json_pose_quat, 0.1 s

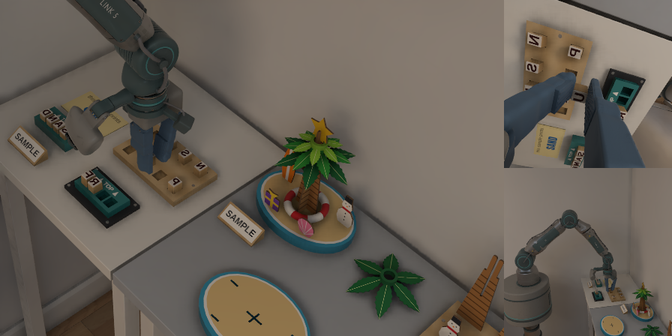R 587 -80 892, 1 0 -100, -100 3 -1, 18. Camera -76 -844 1928, 54 44 -71, 69 -72 9
{"arm": {"position": [0.587, -0.080, 0.892], "rotation": [0.004, -0.696, 0.718, -0.002], "gripper": 0.018}}

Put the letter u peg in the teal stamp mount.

{"arm": {"position": [0.546, -0.071, 0.892], "rotation": [0.003, -0.697, 0.718, -0.002], "gripper": 0.000}}
